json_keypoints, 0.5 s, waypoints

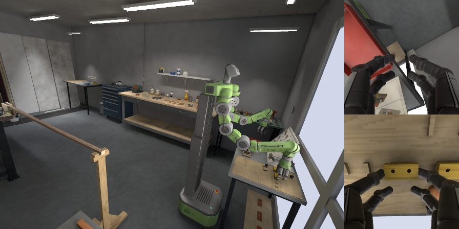R 583 -179 28, 1 0 -100, 0 100 0, 55, tips 19 -36 146, 18 35 146, -18 25 144, -18 -25 144. L 441 475 97, 0 0 -100, 54 84 0, 26, tips 18 21 146, 18 -21 147, -18 -21 147, -18 21 147. Base. Camera 278 -1432 766, -44 84 -32, 87 49 8
{"right": {"points": [582.5, -179.2, 148.0, 583.0, -216.6, 28.0, 583.2, -141.6, 28.0], "thumb": [18.8, -36.1, 146.0], "index": [18.4, 35.0, 145.8], "middle": [-18.4, 25.1, 144.3], "ring": [-18.4, -25.2, 144.4]}, "left": {"points": [441.5, 475.9, 217.2, 453.5, 494.6, 97.0, 428.7, 456.4, 97.3], "thumb": [18.4, 21.0, 146.3], "index": [18.4, -20.6, 146.7], "middle": [-18.4, -20.6, 146.7], "ring": [-18.4, 20.6, 146.7]}, "base": [0.0, 0.0, 0.000]}

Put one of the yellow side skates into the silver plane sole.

{"right": {"points": [566.2, -153.2, 178.8, 566.7, -182.8, 58.8, 566.9, -123.4, 58.9], "thumb": [18.9, -23.9, 144.8], "index": [18.4, 18.9, 144.0], "middle": [-18.4, 20.5, 144.3], "ring": [-18.4, -20.6, 144.4]}, "left": {"points": [441.7, 475.8, 217.0, 453.6, 494.6, 96.9, 428.8, 456.4, 97.1], "thumb": [18.4, 21.1, 146.3], "index": [18.4, -21.0, 146.8], "middle": [-18.4, -21.0, 146.8], "ring": [-18.4, 20.9, 146.8]}, "base": [-0.1, 0.0, 0.000]}
